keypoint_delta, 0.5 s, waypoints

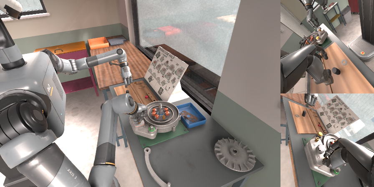R -54 579 577, 1 100 -1, 54 1 84, 0, tips 19 36 124, 25 60 125, 6 43 117, -14 43 56. L -151 599 964, -1 100 1, -36 -1 93, 21, tips 17 -20 108, 26 -72 109, 6 -44 75, -13 -40 67. Base. Camera 702, -5 58 82, 100 8 0

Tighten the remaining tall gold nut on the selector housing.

R501489500490500482511500519t498491499i500506499m500521507r500498507 L499500501499500504502500495t500501500i500500500m500501500r500500499 B500500499
